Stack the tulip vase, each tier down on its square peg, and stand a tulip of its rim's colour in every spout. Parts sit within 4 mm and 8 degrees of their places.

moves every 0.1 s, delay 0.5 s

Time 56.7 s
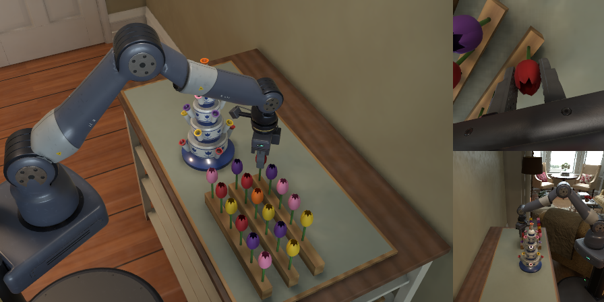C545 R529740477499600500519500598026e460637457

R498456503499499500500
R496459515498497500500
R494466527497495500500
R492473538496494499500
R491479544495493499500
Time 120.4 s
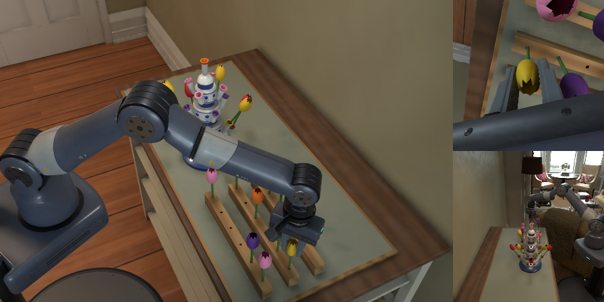C545 R543737404499600501412499548025e467645421

R463468520504502499500
R463473530505502499500
R467477536506502499500
R470479542506503499500
R474483545506503499500
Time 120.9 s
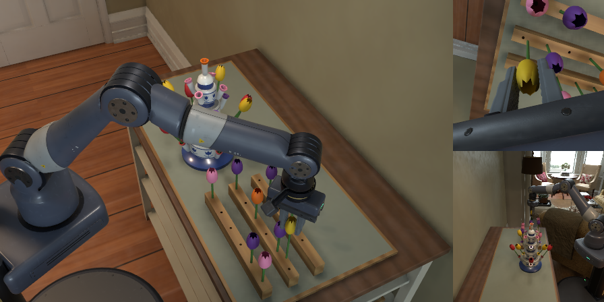C545 R539717405500600503413498549025e460636422

R477485548506503499500
R480487549506503499500
R481489550506503499500
R481490550507503499500
R480490549507503499500
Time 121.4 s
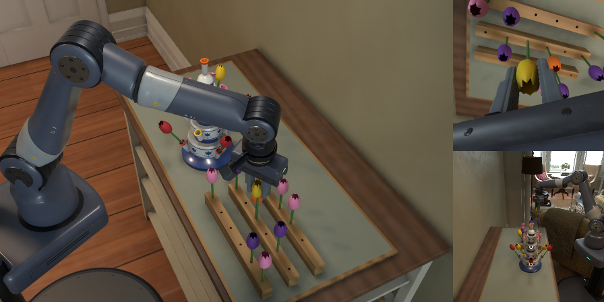C545 R520702423503599513416496554025e437616431

R479491549507503499500
R477493548506503498500
R473495547506502498500
R468497544506502499500
R465500539506503499500
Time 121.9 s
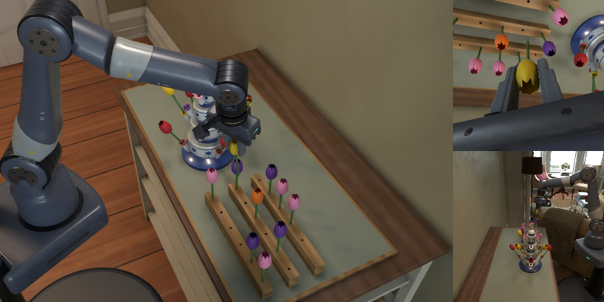C545 R508696450506597524419491558025e424610438

R463506534505503499500
R464514527505502499500
R472521521
R486524515503501500500
R496520509
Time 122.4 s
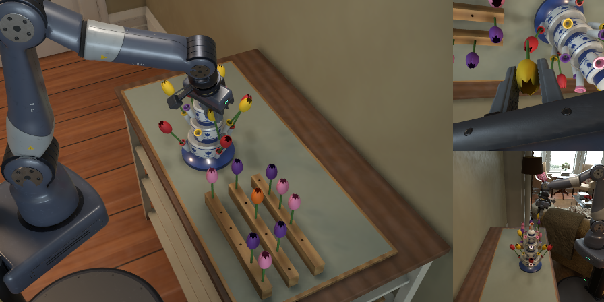C545 R494693475510594533422487561025e409606441

R499509503
hold
R500499500
hold
hold
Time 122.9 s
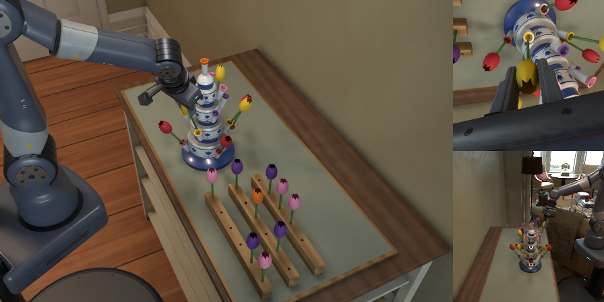C545 R480701487513591538424484563025e403605441

hold
R501500499
hold
R501500500
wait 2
R501505502499500500500
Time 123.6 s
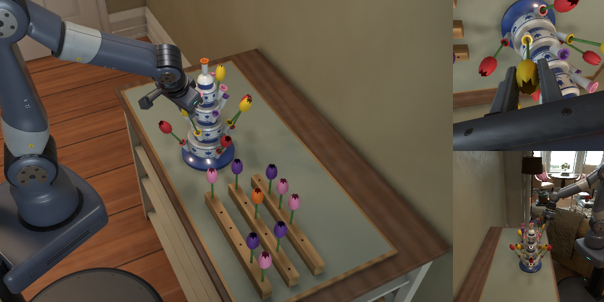C545 R480704488512591539424484562025e404605441

R503510505
R504516507
R503521508
R503521508
R502517507
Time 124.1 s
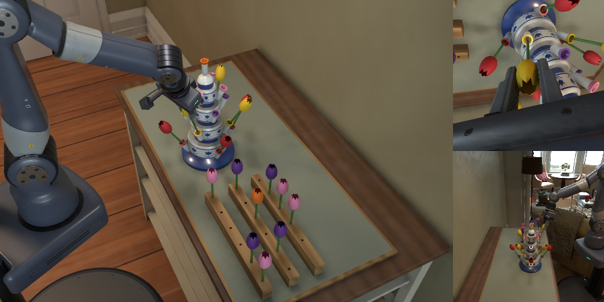C545 R480705488512591539424484563025e406606442

R501510504
hold
hold
R500500500
hold
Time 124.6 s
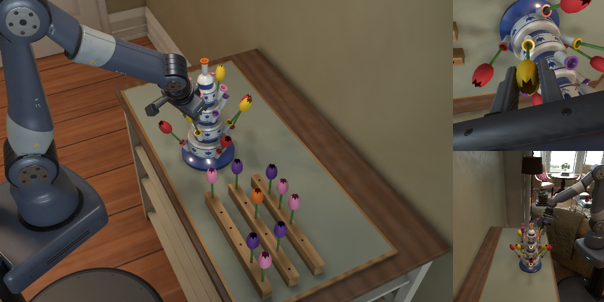C545 R482714492512592538424484563025e412607445

hold
hold
R500500500500500500517
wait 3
R499494497
R497482492
R498473486499500500500
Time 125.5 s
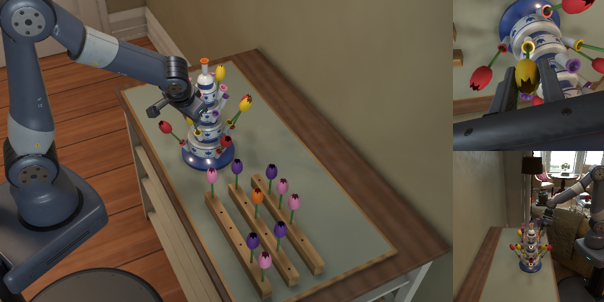C545 R482715493512592538424484563032e414608446

R504472481498500500500
R514479477496500501504
R525493473494500502500
R533507472492500502500
R536519475491500501500
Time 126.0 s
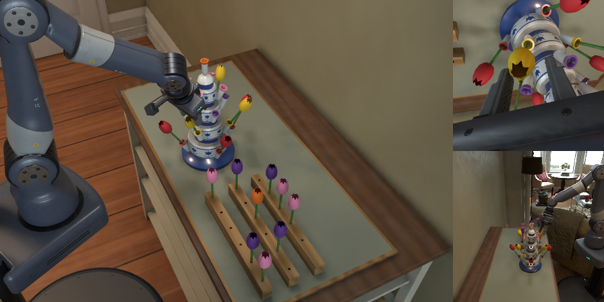C545 R481710490512592538424484563042e411607445

R535527478491501501500
R533532481491501501500
R531536483491500501500
R527538487492500501500
R521540491493501501500
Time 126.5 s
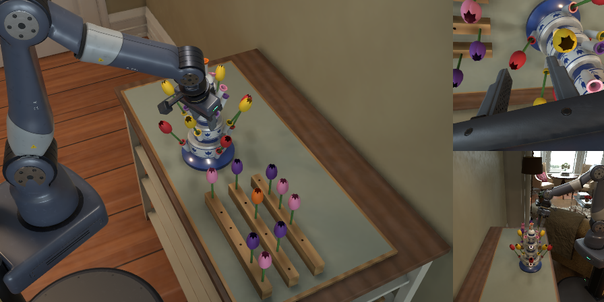C545 R495707476510596527424490564046e418608444

R513539497
R505535502
R502528503499500499500
R501519502
R500509500
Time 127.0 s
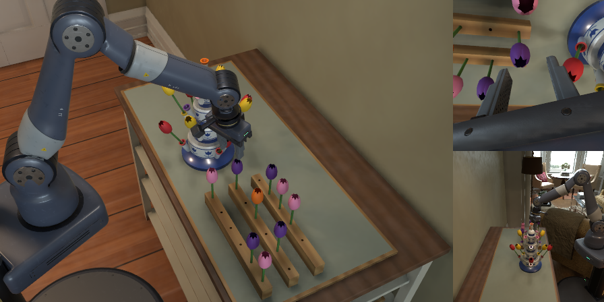C545 R510725469508599513424497565046e436616447

hold
hold
hold
hold
hold
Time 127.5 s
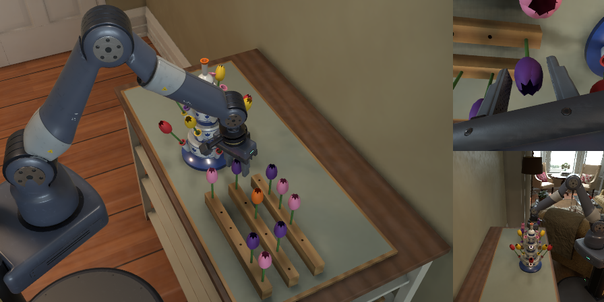C545 R513740469508599510425499566046e448624450

R499499500
hold
hold
R499500500500500500477
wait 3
R500498499
R500485499
R500468500
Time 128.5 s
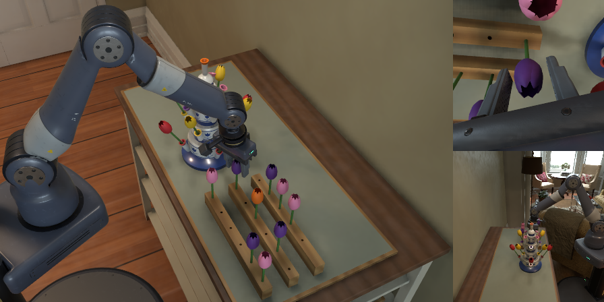C545 R512740469508599510425499566041e447624450

R498456500
R496449501499500500497
R491447506498500499500
R484450512497500498500
R479453517496500498500
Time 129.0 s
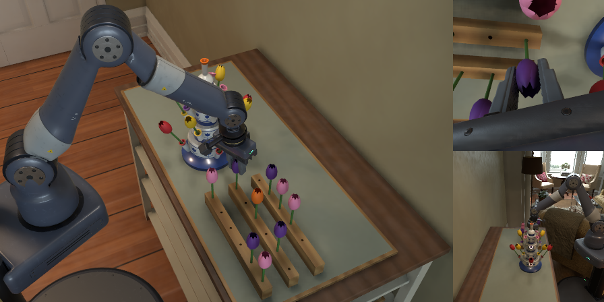C545 R513736469508599510425499566025e444621449

R477455520496500498500
R476456523496500498500
R476459525495500498500
R477461528495500498500
R477462530495500498500
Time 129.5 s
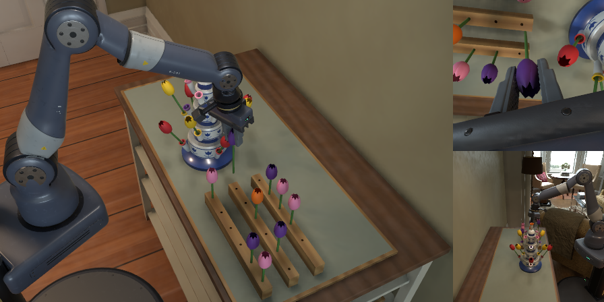C545 R508710473510599507425503566025e427612448

R477463533495500498500
R478466534495499498500
R478468538494499498500
R479471540494500498500
R481476542495500498500
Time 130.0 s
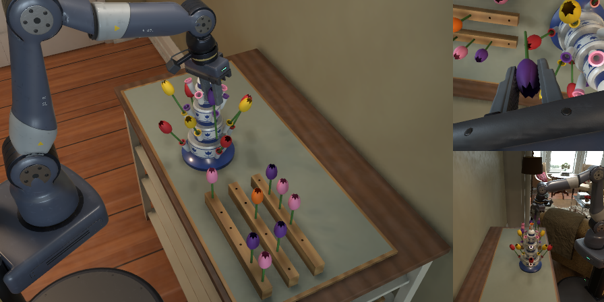C545 R495687486515599498425513565024e413608449

R482479546495500498500
R484488547495500498500
R487497550495500498500
R492510548496500498500
R496523545496500498500
